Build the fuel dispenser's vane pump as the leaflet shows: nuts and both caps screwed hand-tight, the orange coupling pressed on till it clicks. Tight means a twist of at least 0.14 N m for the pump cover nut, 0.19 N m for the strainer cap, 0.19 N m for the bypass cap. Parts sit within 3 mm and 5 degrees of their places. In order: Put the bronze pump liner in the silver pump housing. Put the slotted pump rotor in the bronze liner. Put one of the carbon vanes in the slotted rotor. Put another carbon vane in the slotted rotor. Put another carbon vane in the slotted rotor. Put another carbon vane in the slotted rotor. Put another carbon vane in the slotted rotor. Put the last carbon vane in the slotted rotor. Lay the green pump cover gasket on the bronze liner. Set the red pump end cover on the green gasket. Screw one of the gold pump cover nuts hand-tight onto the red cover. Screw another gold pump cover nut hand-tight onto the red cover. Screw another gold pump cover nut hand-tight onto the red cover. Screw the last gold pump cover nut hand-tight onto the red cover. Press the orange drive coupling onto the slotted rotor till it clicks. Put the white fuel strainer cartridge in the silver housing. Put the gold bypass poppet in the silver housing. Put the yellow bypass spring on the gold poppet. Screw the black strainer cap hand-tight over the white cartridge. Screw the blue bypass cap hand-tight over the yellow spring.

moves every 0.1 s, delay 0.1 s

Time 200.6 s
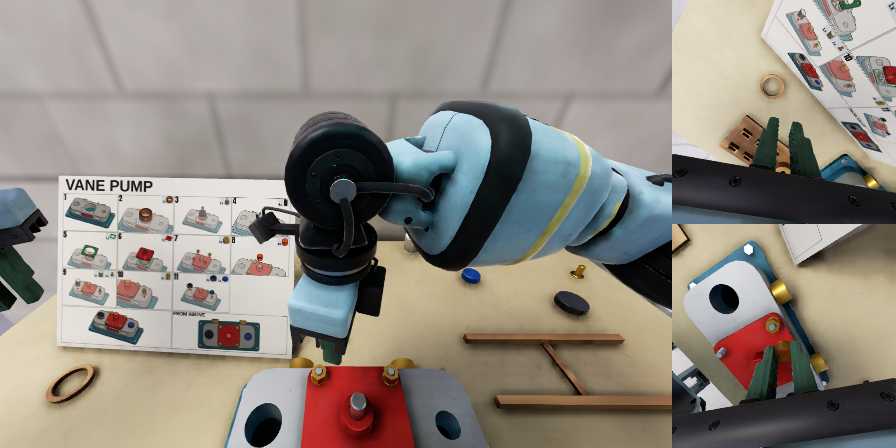C530 R501569292499600499528501596016e578530294 L403560300500600500586500551014e364533245

B475513500
B489506500
hold
hold
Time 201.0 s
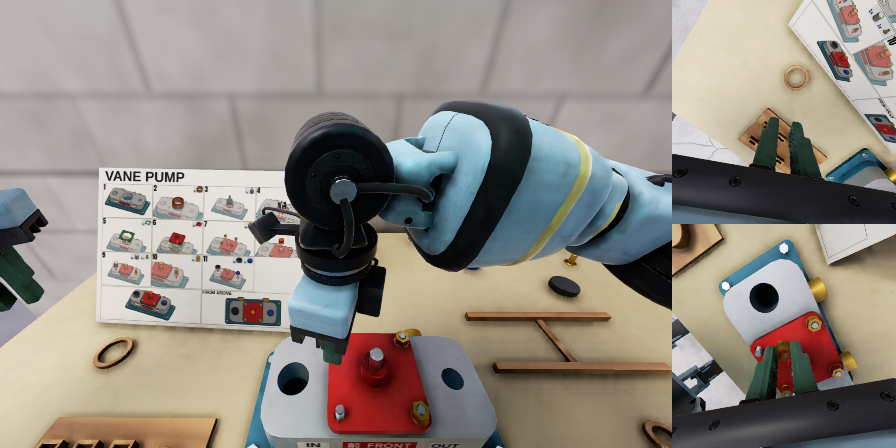C530 R501569292499600499528501596016e577530292 L403560300500600501586499551014e362534242

hold
hold
hold
hold
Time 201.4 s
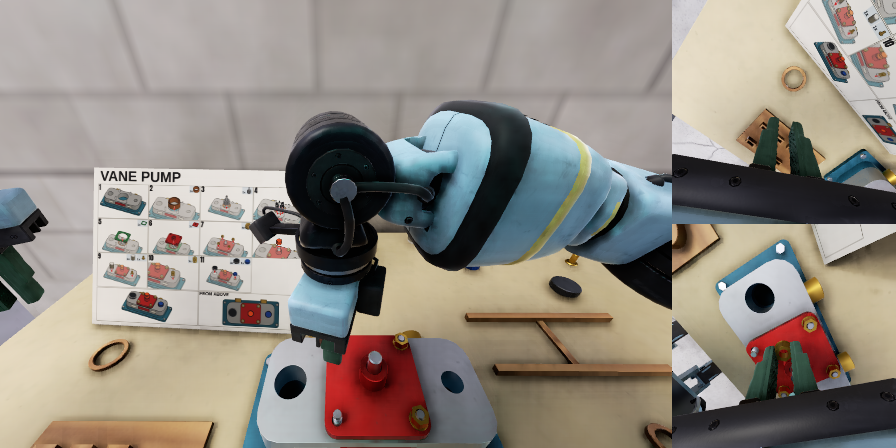C531 R501569292499600499528501596016e576530292 L403560300500600500586500551014e362533242

hold
R501501486
R501503473
R502507471
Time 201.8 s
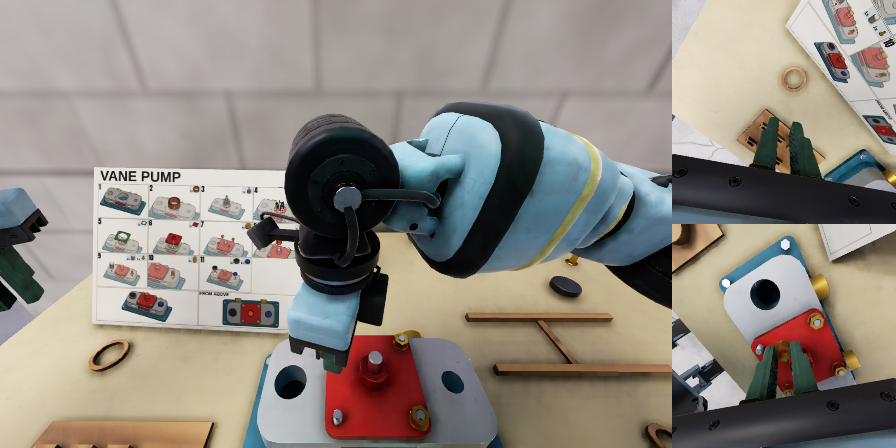C531 R501570288499600499528501596016e577530291 L403560300500600500586500551014e362533242

R502509476
R501506486
hold
hold
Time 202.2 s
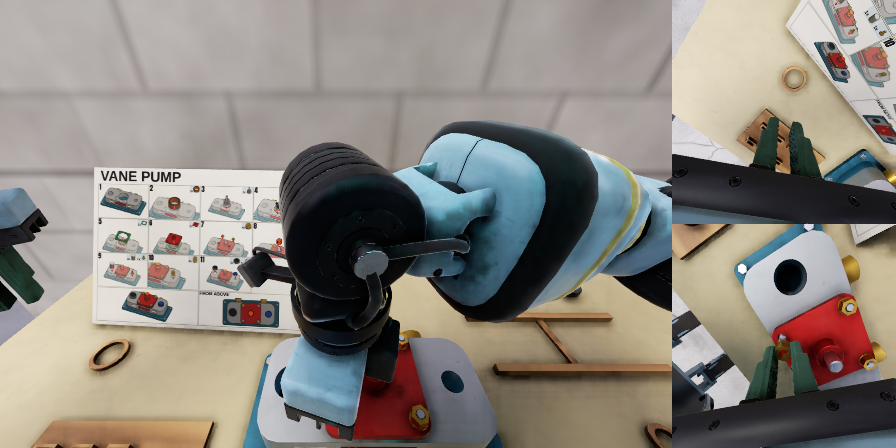C531 R502572279499600499528501596016e577531292 L403560300500600500586500551014e362533242

hold
hold
hold
R500500501
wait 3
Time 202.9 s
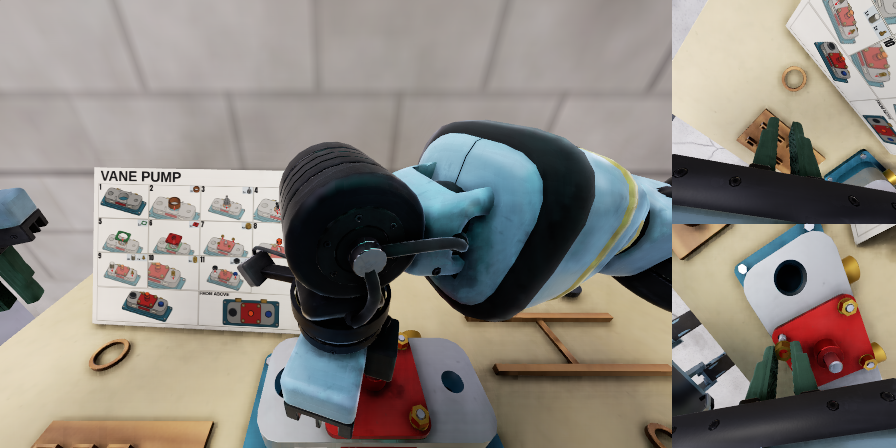C531 R502572280499600499528501596016e577531292 L403560300500600500586500551014e362533242

R500508499500499500500
R500515497
R500514498
R500511499
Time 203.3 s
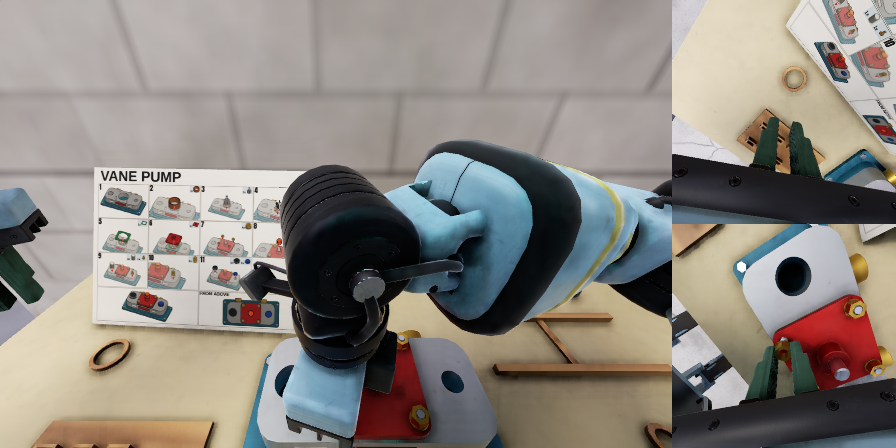C531 R502576279499600499527501596016e577533292 L403560300500600500586500551014e362533242

R501510499e501502500
R500509500
R500505500
hold
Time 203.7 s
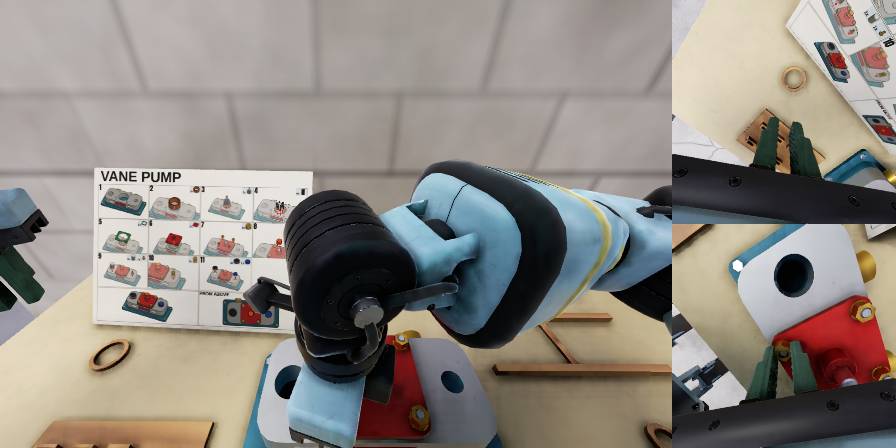C531 R502580279499600499527501596016e577534292 L403560300500600500586500551014e362533242

hold
R500503500500522499500
R500503500500545499500
R500503500500554500500e501488497
R500503500500555500500
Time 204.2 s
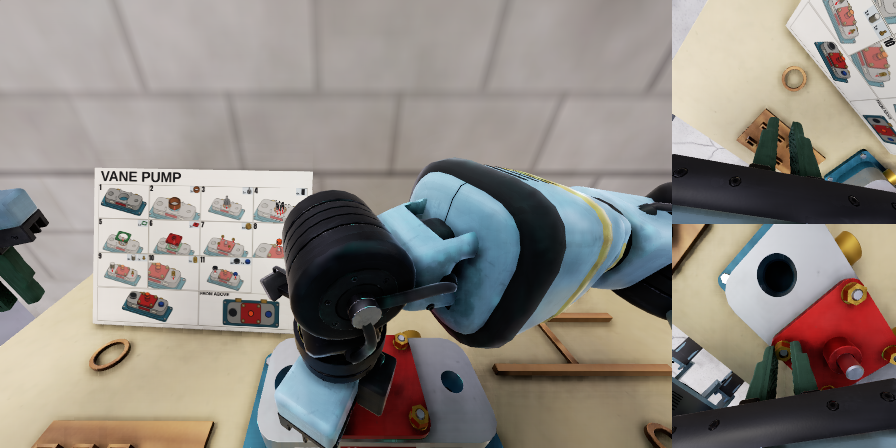C531 R502580279500600499557501582016e577533292 L403560300500600500586500551014e362533242

R500503500500555500500
R501503501500555500500e502489497
R501503501500555499500
R501503501500555499500
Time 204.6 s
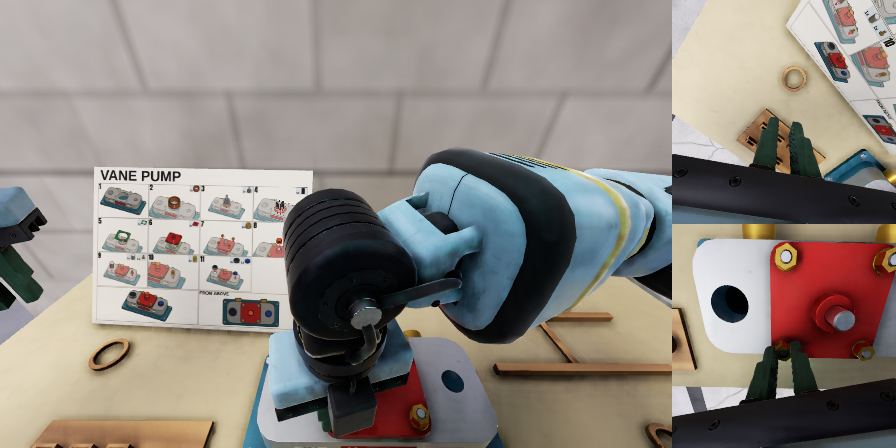C531 R501580279499600499599501514016e578527291 L403560300500600500586500551014e362533242

R502503501500555500500e501486495
R502503501500555500500
R502503501500555499500
R503503501499555499500e500486495
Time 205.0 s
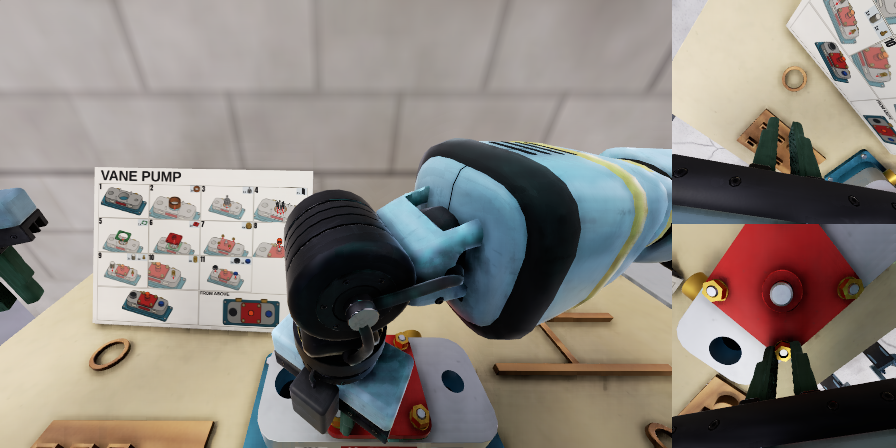C531 R501580279499600499578500437016e578521289 L403560300500600500586500551014e362533242

R503503501499555499500
R503503501500555499500
R503503500500555499500e498484493
R503503500500555499500
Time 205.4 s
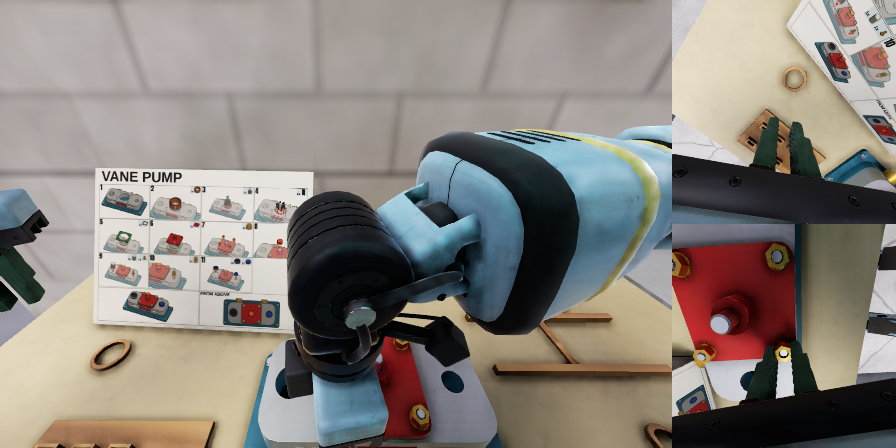C531 R501580279499600499506499400016e578516287 L403560300500600500586500551014e362533242

R504503500500555499500
R504503500499555499500e496483491
R504502500499555498500e495481490
R504502500499554498500e494482490
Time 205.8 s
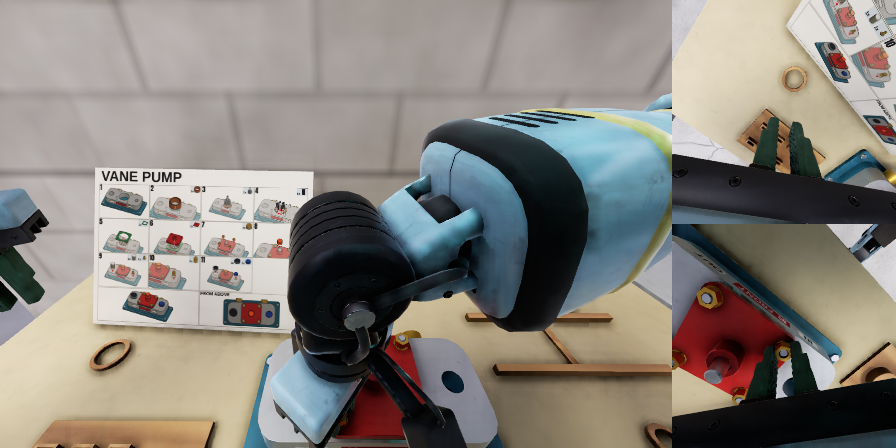C531 R501580279498600499431498428016e577508283 L403560300500600500586500551014e362533242

R503502500499555499500e494482489
R503502500500555499500
R503502500500555499500
R503502500499554499500
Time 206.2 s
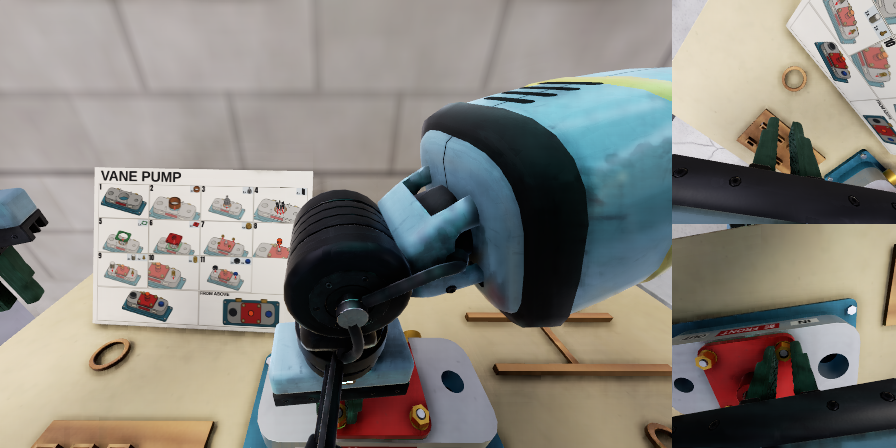C531 R501580279498600499400498502016e575500278 L403560300500600500586500551014e362533242

R503502500499553499500
R503502500499550499500e494491493
R503502500500533499500
R502502500500514499500
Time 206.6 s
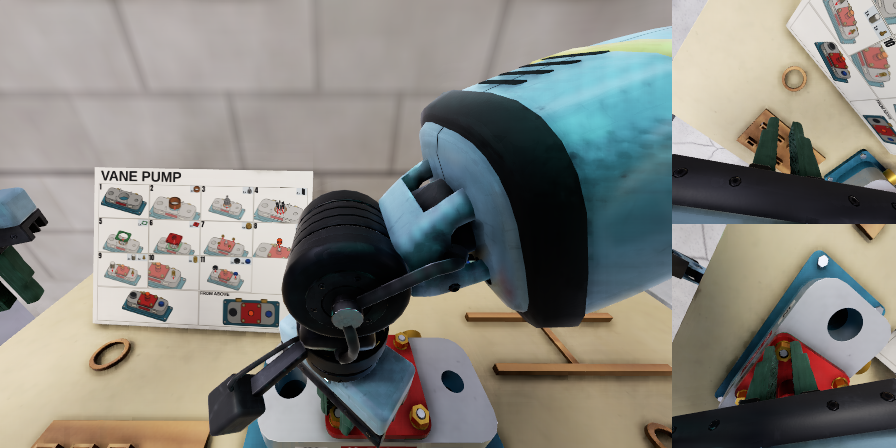C531 R501580279498600499431500572016e572494274 L403560300500600500586500551014e362533242

hold
hold
R502502500500500499510
hold
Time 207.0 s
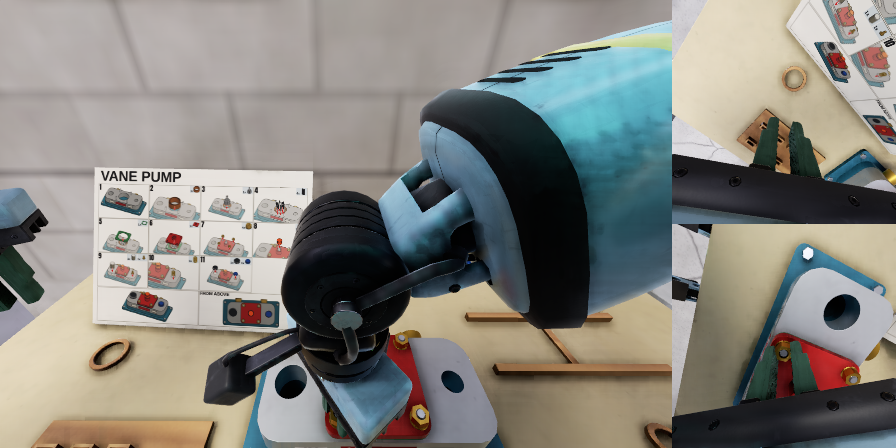C531 R501580279498600499440500580016e572493273 L403560300500600500586500551014e362533242

hold
hold
hold
R499499501e502506505
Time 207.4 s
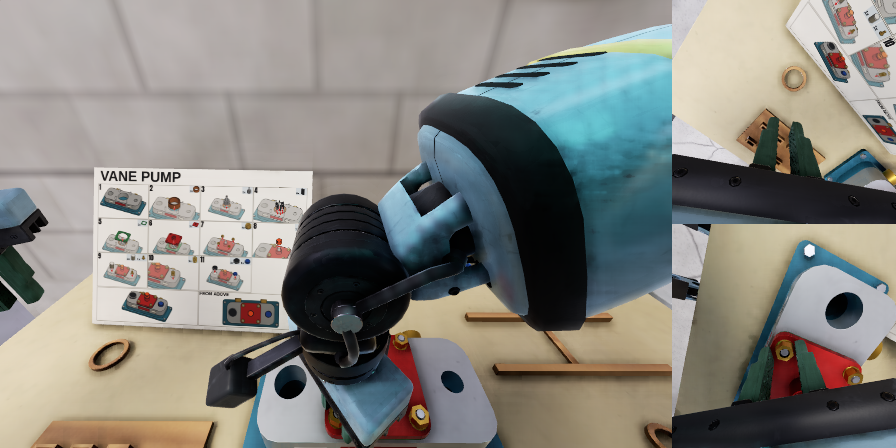C531 R502581279499600499440500580026e572493273 L403560300500600500586500551014e362533242

R499499500499491500500e507517513
R499500500499471500500e514538526
R499500500500454500500e515554533
R500500501500448500500
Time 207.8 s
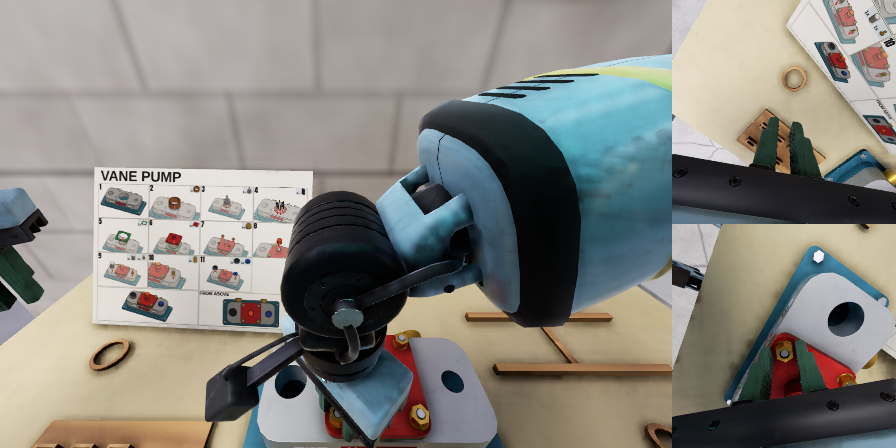C531 R501580279500600498425501566026e575502279 L403560300500600500586500551014e362533242

R500500500500448500500
R499500499500447500500
R500501499500447500500
R500501500500448501500
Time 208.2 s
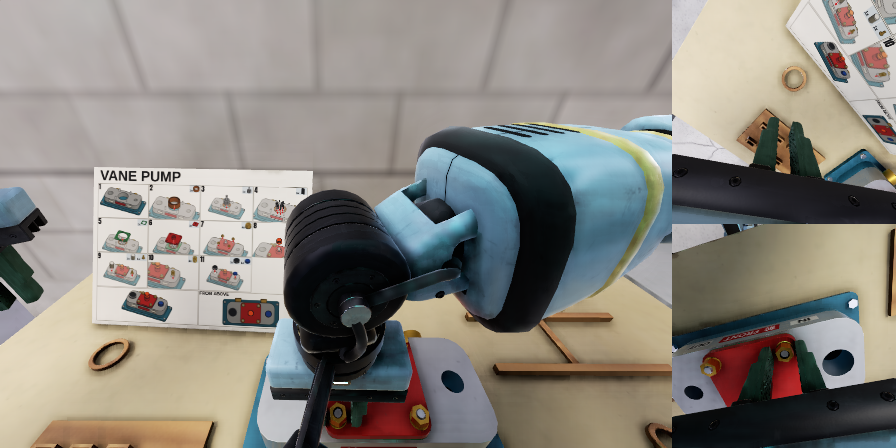C531 R501580279500600499400500492026e577516287 L403560300500600500586500551014e362533242

R500500500500448501500
R500500500500447500500
R500500500500447500500
R500500500500447500500e500512504
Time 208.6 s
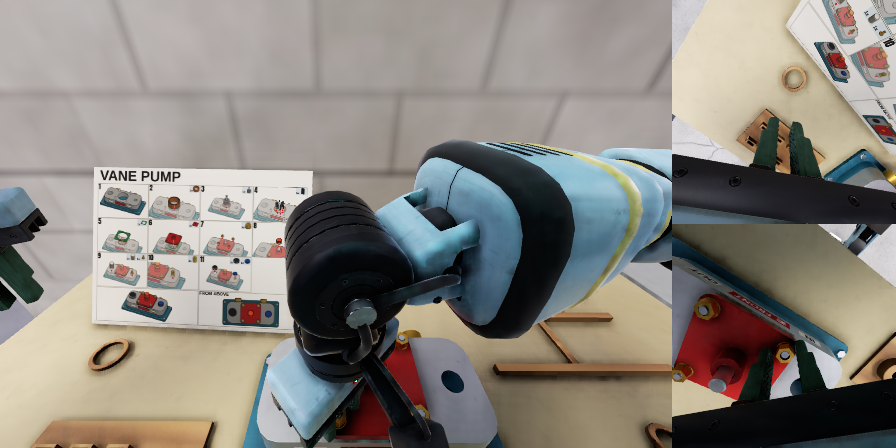C531 R501580279500600499436499423026e578523289 L403560300500600500586500551014e362533242

R500500500500448500500e500506502
R499500499500448500500e500502501
R499500499500448500500
R500500500500447500500
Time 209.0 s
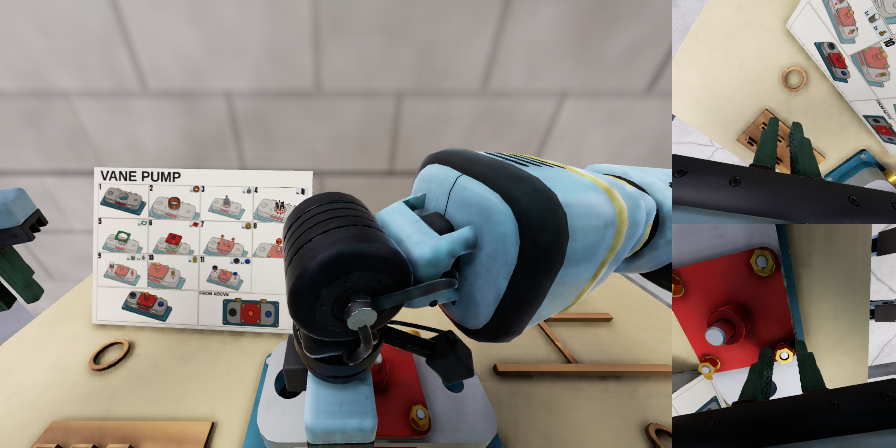C531 R501580279500600499511499401026e577526290 L403560300500600500586500551014e362533242

R500501500499447500500
R500500500499447500500e499509502
R500500500500447501500
R500500500500447501500
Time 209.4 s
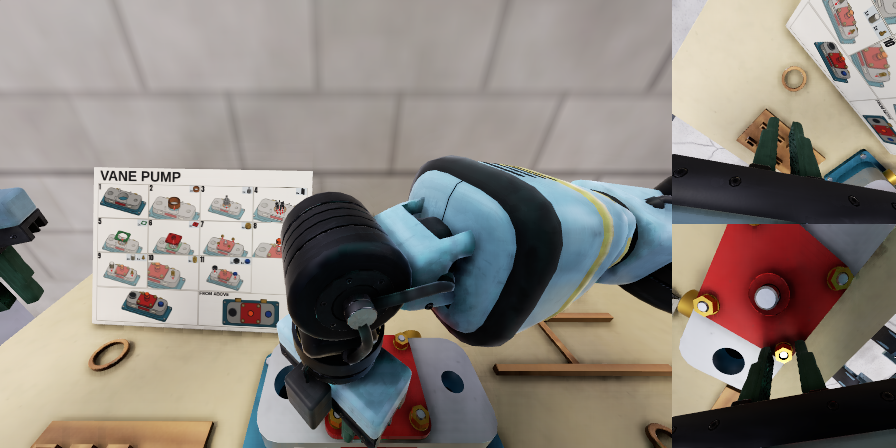C531 R501580279500600499580499440026e577531291 L403560299500600500586500551014e362533242

R500500500500447500500
R500500500500448500500e497508502 Le500500501
R499500500500447500500
R500500500500447500500
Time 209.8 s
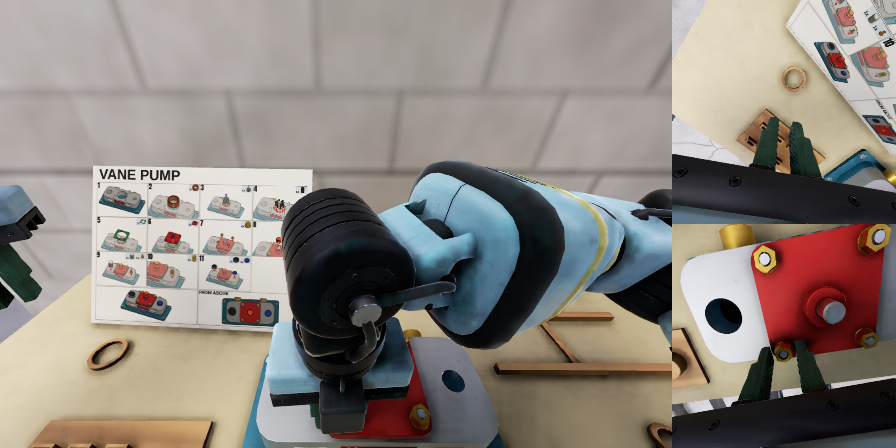C531 R501580279499600499599501515026e577536293 L403560300500600500586500551014e362534242

R500501500500448500500
R500500500500447500500e500499500
R500500500500455500500e502488498
R500500500500476500500
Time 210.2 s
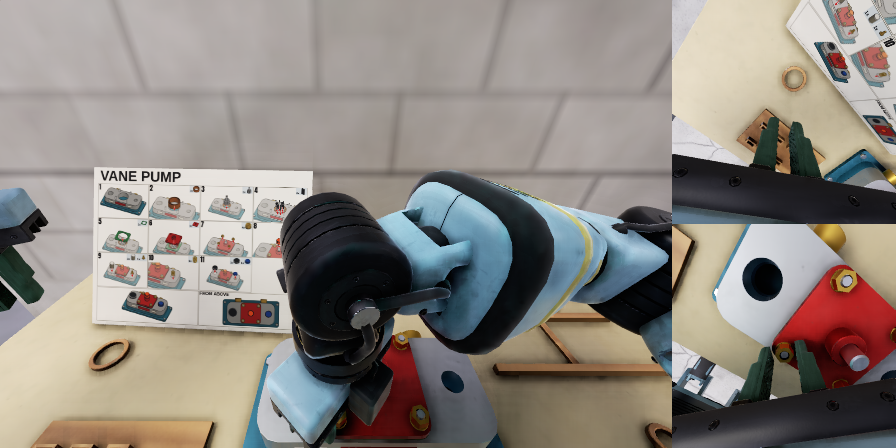C531 R501580279500600499557501582026e576539293 L403560300500600500586500551014e362534242

hold
hold
R500500500500500500474
hold
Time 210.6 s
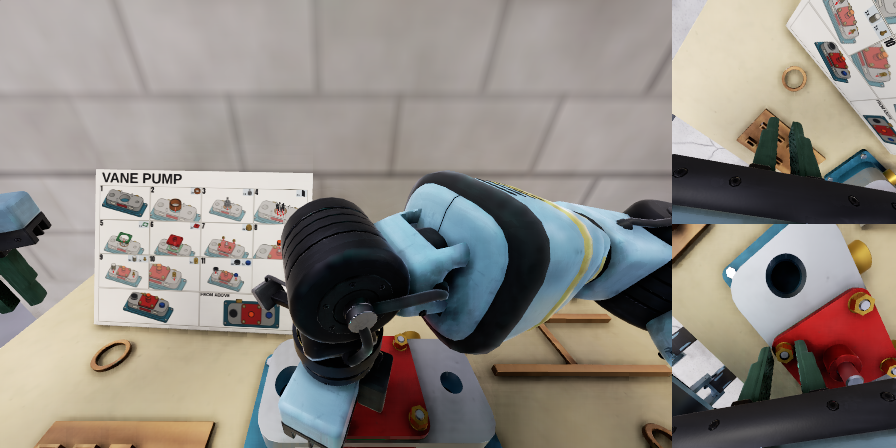C531 R501581279500600499539501592026e576538293 L403561300500600500586500551014e362534242

hold
hold
R500500500500509500500
R500500500500529500500
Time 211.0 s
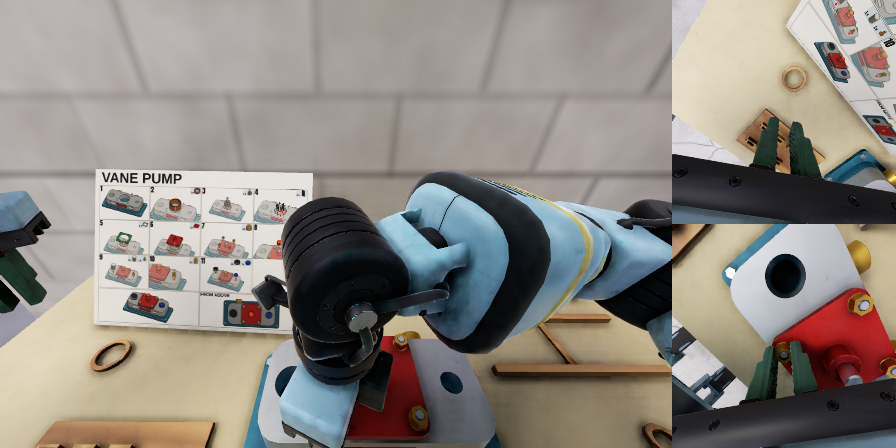C531 R501581279500600499538501592016e576538293 L403561300500600500586500551014e362534242

R500500500500546500500
R500500500500552500500e503488497
R500500500500553500500
R500500500500553499500
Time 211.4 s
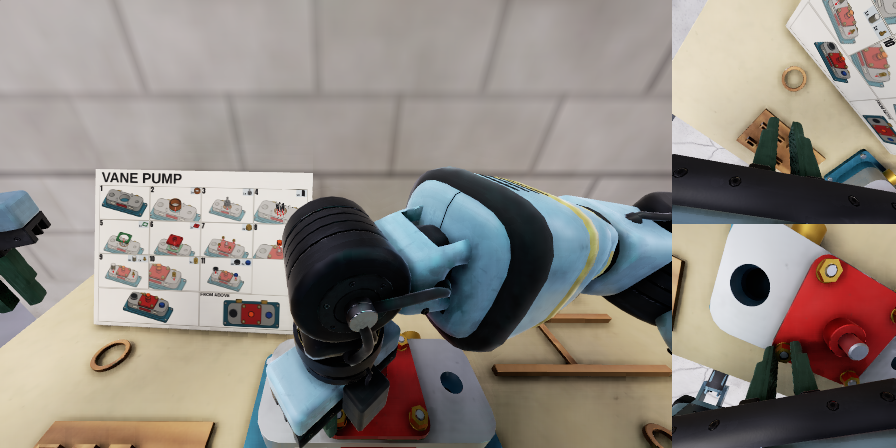C531 R501581279499600499584501555016e577535292 L403561300500600500586500551014e362534242

R500500500500552500500
R500500500500552500500e501485496
R500500500500553499500
R500500500500553499500
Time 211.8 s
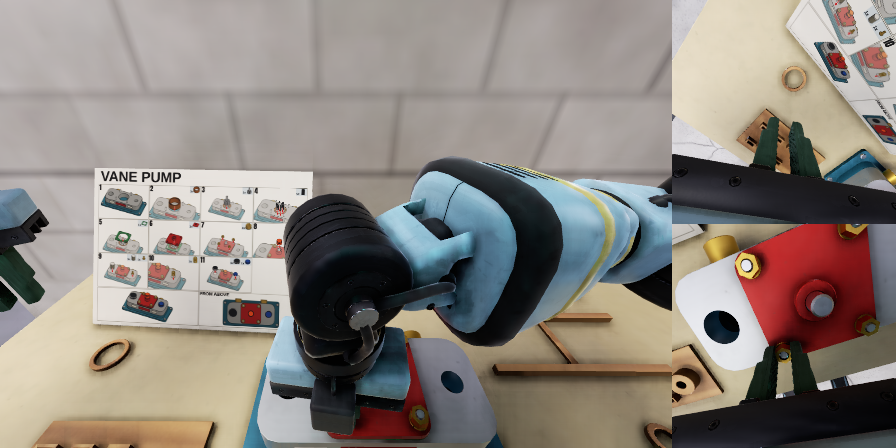C531 R501580279499600499597500478016e577529291 L403560300500600500586500551014e362534242

R501499500500552499500
R501499500500553499500e499487496
R501499500500553499500
R501499500500553499500e500485495
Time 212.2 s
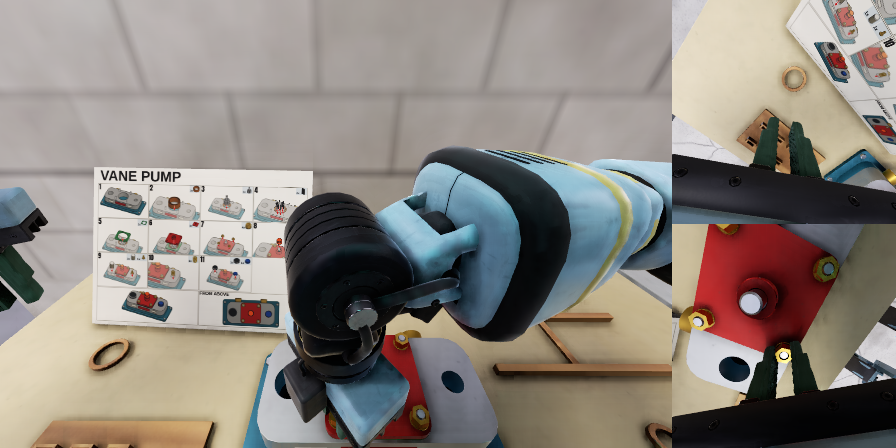C531 R501580279499600499551499414016e578524290 L403560300500600500586500551014e362534242

R501499500500552499500
R501499500500553499500
R501499500500553499500e498482493
R501499501500553499500
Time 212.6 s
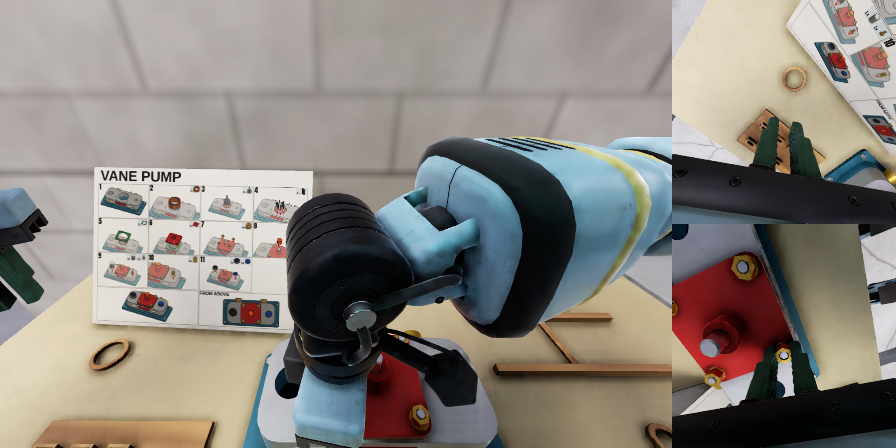C531 R501580279499600499474499404016e578518288 L403560300500600500586500551014e362534242

R501499501500553499500
R501499501500553499500
R501499501500553499500e497481491
R501499501500553499500
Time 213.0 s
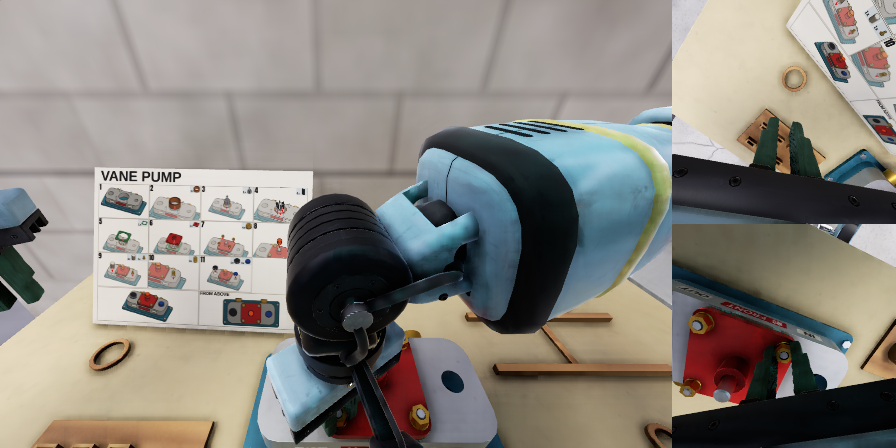C531 R501581279499600499412499452016e577512285 L403560300500600500586500551014e362534242

R502499501500553499500
R502499501500552499500e495481489
R502499501500553499500
R502499501500553499500
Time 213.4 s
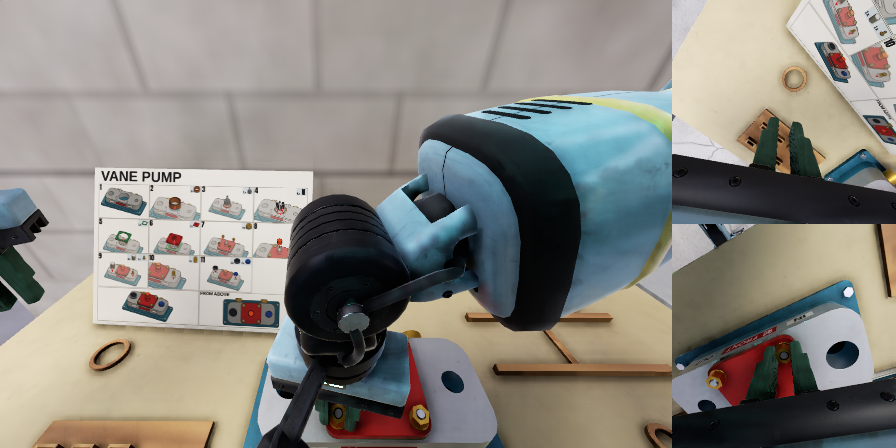C531 R501581279499600499405499530016e575504280 L403560300500600500586500551014e362534242

R502499501500544499500
R502498501500524499500
hold
hold
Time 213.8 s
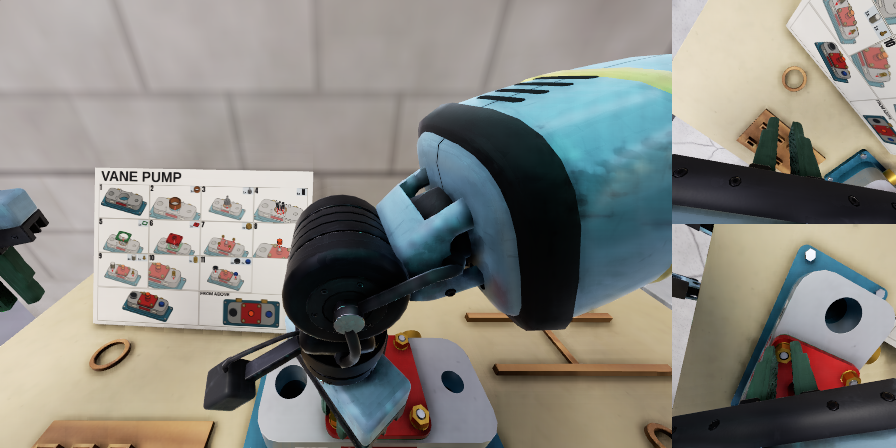C531 R501581279499600499439500579016e574498277 L403560300500600500586500551014e362534242

R502498501500500499510
hold
hold
hold
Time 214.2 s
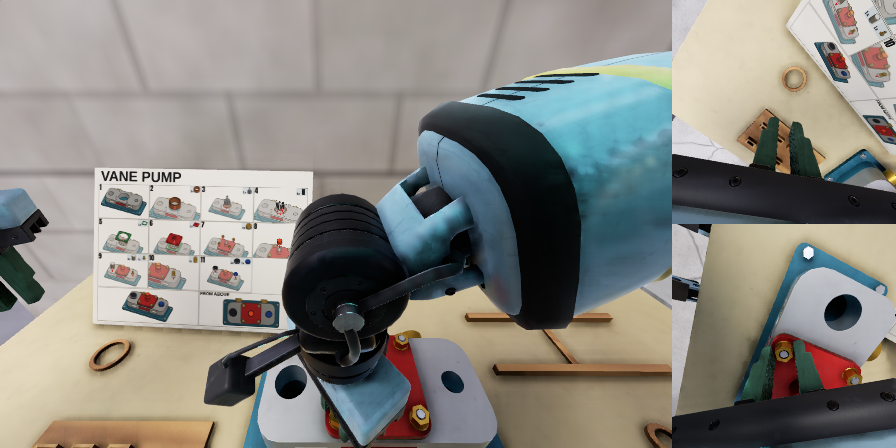C531 R501580279499600499440500580026e573498276 L403560300500600500586500551014e362534242

R500501500500498500500
R499501500500481500500e506520513
R499500499500460500500e513546528
R500500500500450500500e510545525
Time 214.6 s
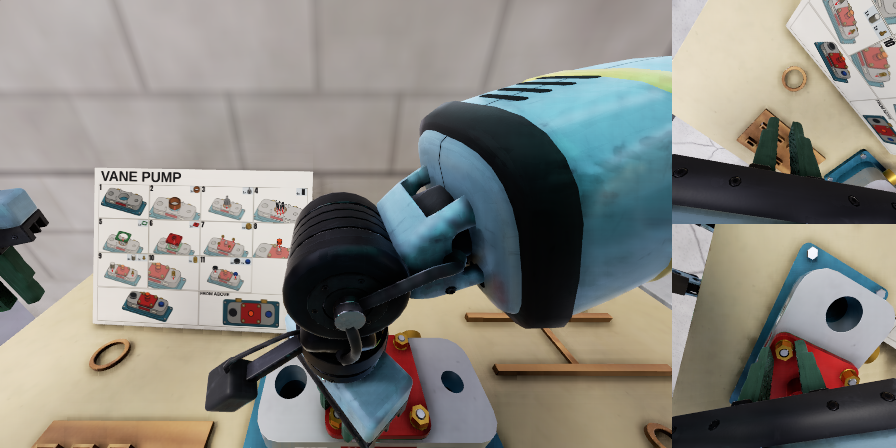C531 R501580279499600499431500572026e575501279 L403560300500600500586500551014e362534242

R500501501500448500500
R499501500500447500500
R499500499500447500500
R500500500500447500500
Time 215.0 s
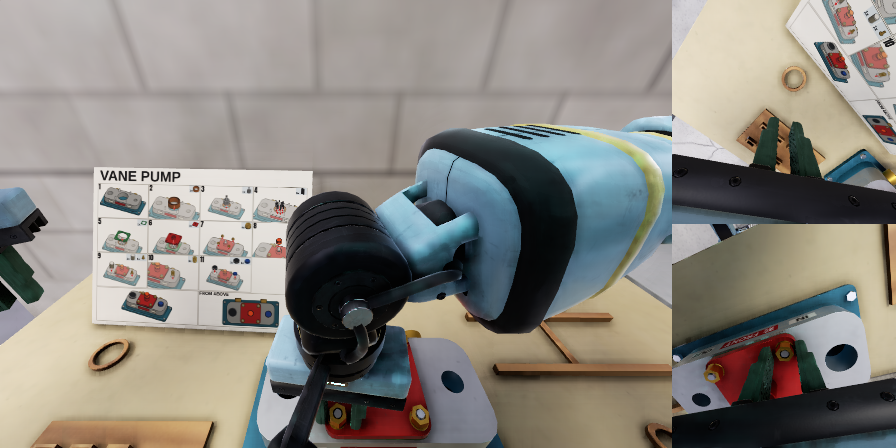C531 R501580279500600499400500503026e578516286 L403560300500600500586500551014e362534242

R500500500500447500500
R500500500500448500500e501511504
R500500499500447500500
R500500500500447500500
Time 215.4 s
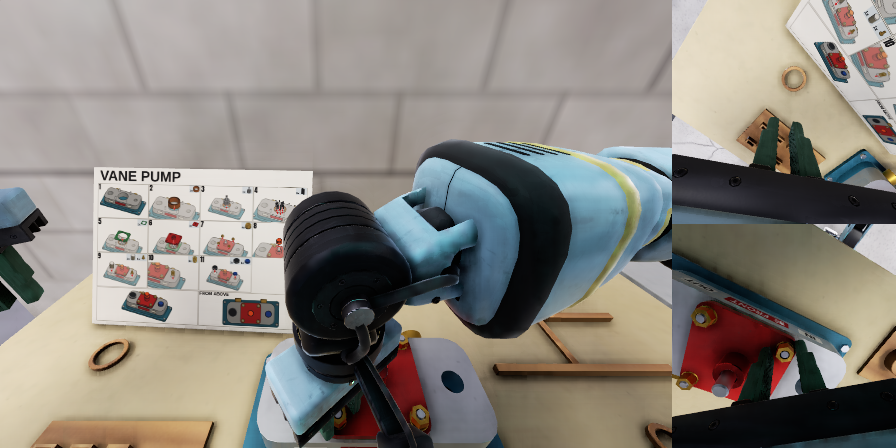C531 R501580279500600499429499430026e578522289 L403560300500600500586500551014e362534242

R500501500499447501500
R500501500499447500500e500506502
R500500500500447500500
R499499500500448500500e499506502
